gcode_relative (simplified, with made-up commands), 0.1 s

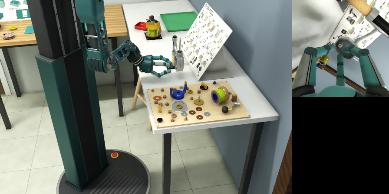R 176 406 74, 72 66 -21, 11 19 98, 23, tips 0 -27 152, 14 8 152, -14 8 152. Base. Camera 910 -818 883, -48 66 -57, 82 57 -3

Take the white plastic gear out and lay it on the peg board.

G91 G1 X2.0 Y1.5 Z-3.9 A0.5 B-0.7 C0.0 S23.5
